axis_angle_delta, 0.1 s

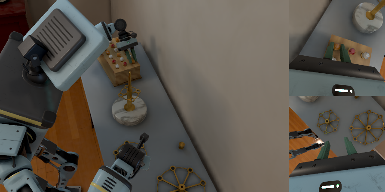R 478 -170 223, 9 43 -90, 98 -21 0, 46. L 423 543 119, 37 -52 -77, -82 -58 0, 21. Base. Camera 481 -730 1220, 1 67 -74, 100 3 5

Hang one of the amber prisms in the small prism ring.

right position: 0.0 0.0 0.0
left position: 0.0 0.0 0.3; gripper: 0.0
base: 0.0 0.0 0.0
